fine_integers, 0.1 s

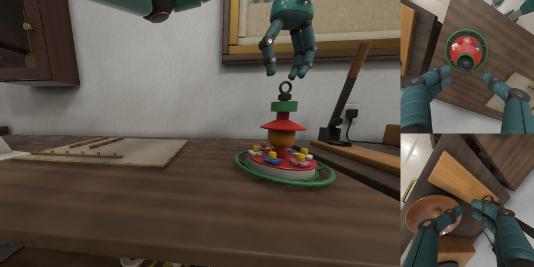R 694 -243 160, 25 31 -92, 37 85 39, 15, tips 0 -17 145, 12 16 147, -12 16 147. L 536 52 232, 0 1 -100, -76 65 0, 56, tips 0 36 145, 12 -36 147, -12 -37 146. Base. Head 31 10. Camera 172 48 145, 84 51 -17, 52 -85 0
69404,-24326,16004,6191,28386,5391,1543,0,-1687,14548,1151,1564,14713,-1152,1569,14691,53600,5213,23171,-13055,28493,133,5599,0,3627,14493,1152,-3633,14656,-1152,-3730,14617,0,0,0,5464,1719

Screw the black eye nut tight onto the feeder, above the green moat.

69386,-24315,15960,6192,28390,5390,1527,0,-1672,14547,1152,1574,14708,-1152,1579,14687,52931,6518,24965,-15950,26991,152,6000,0,3832,14482,1151,-3868,14647,-1152,-3889,14621,18,0,0,5443,1719
